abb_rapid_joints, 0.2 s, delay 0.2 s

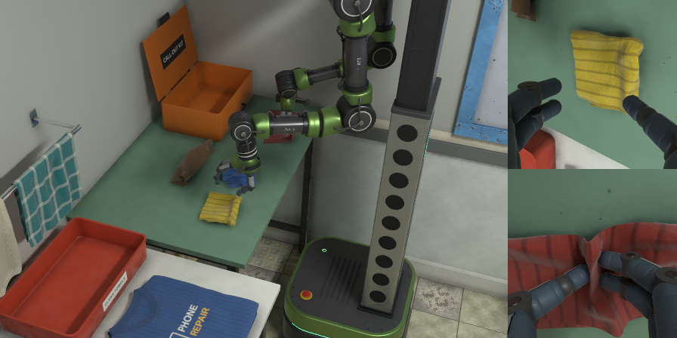R joints -22 -11 86 -38 -86 -71, 356 -181 16, 0 1 -100, -16 99 1, 6, tips 0 -10 139, 12 14 143, -12 13 143. L joints 29 -14 107 -6 -104 -29, 375 360 117, 46 0 -89, -89 -1 -46, 59, tips 0 38 145, 12 -37 147, -12 -38 147. Torso joints 799. Base. Camera -241 1843 1401, 27 -75 -60, -94 -35 1
T_ROB_R: MoveAbsJ [-22.2,-11.2,86.1,-38.4,-86.2,-70.6], vmax, fine, tool0;
T_ROB_R: g_MoveTo 6.0;
T_ROB_R: Set_thumb [0.0,-9.7,139.3];
T_ROB_R: Set_index [11.5,13.7,142.7];
T_ROB_R: Set_middle [-11.5,13.1,143.0];
T_ROB_L: MoveAbsJ [28.6,-14.0,107.0,-6.1,-104.3,-29.2], vmax, fine, tool0;
T_ROB_L: g_MoveTo 58.8;
T_ROB_L: Set_thumb [0.0,38.5,145.4];
T_ROB_L: Set_index [11.5,-37.4,146.7];
T_ROB_L: Set_middle [-11.5,-37.5,146.7];
Set_torso [799.1];
Set_base [0.0,0.0,0.0];

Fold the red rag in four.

T_ROB_R: g_MoveTo 15.4;
T_ROB_R: Set_thumb [0.0,-16.5,144.4];
T_ROB_R: Set_index [11.5,17.0,146.2];
T_ROB_R: Set_middle [-11.5,14.9,145.3];
T_ROB_L: g_MoveTo 59.1;
T_ROB_L: Set_thumb [0.0,38.8,145.4];
T_ROB_L: Set_index [11.5,-37.6,146.8];
T_ROB_L: Set_middle [-11.5,-38.1,146.7];
Set_base [0.0,-0.1,0.0];
